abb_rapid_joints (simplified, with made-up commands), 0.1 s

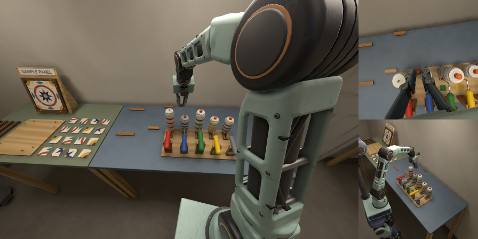R joints -25 20 4 97 -7 46 15, 539 252 250, 30 9 -95, 29 -96 0, 16. Torso joints 397. Base. Camera -1 152 675, 68 14 -72, 21 -98 0
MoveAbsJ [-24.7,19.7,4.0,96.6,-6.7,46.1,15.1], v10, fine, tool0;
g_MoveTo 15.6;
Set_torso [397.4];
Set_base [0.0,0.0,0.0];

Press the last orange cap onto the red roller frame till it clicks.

MoveAbsJ [-28.5,19.6,5.6,95.6,-7.8,47.6,17.2], v300, fine, tool0;
g_MoveTo 0.0;
Set_base [-0.2,-0.2,0.0];
